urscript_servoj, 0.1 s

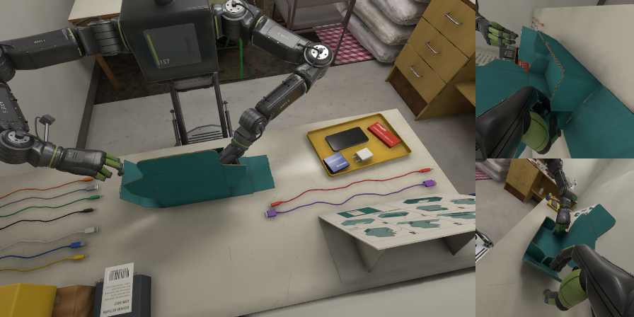R joints 116 60 -124 92 -34 60 105, 463 -246 141, 1 13 -99, 9 99 13, 41, tips 15 19 124, 24 75 125, 7 75 125, -9 40 66, -22 39 60. L joints 76 49 -91 108 70 -33 -37, 512 99 37, 54 -1 -84, 0 100 -1, 0, tips 18 -43 103, 19 -57 108, 6 -45 62, -10 -43 56, -22 -41 51. Torso joints 353. Base. Camera 870 105 755, -52 5 -85, 17 98 -5
servoj([2.0239, 1.0487, -2.1729, 1.5988, -0.5866, 1.0400, 1.8368]) # right
rq_move(145) # right
set_thumb([0.015, 0.019, 0.124]) # right
set_index([0.024, 0.075, 0.125]) # right
set_middle([0.007, 0.075, 0.125]) # right
set_ring([-0.009, 0.040, 0.066]) # right
set_little([-0.022, 0.039, 0.060]) # right
servoj([1.3219, 0.8551, -1.5917, 1.8795, 1.2288, -0.5832, -0.6535]) # left
rq_move(255) # left
set_thumb([0.018, -0.043, 0.103]) # left
set_index([0.019, -0.057, 0.108]) # left
set_middle([0.006, -0.045, 0.062]) # left
set_ring([-0.010, -0.043, 0.056]) # left
set_little([-0.022, -0.041, 0.051]) # left
set_torso([0.353])
set_base([0.000, 0.000, 0.0000])

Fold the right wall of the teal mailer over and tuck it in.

servoj([1.9974, 1.0479, -2.1686, 1.5755, -0.5812, 1.0487, 1.8026]) # right
set_middle([0.007, 0.075, 0.126]) # right
set_little([-0.021, 0.040, 0.059]) # right
servoj([1.3108, 0.8457, -1.6019, 1.8616, 1.2309, -0.5802, -0.6625]) # left
rq_move(254) # left
set_thumb([0.021, -0.060, 0.093]) # left
set_index([0.023, -0.038, 0.095]) # left
set_middle([0.006, -0.044, 0.063]) # left
set_little([-0.021, -0.041, 0.052]) # left
set_base([0.000, 0.000, 0.0002])
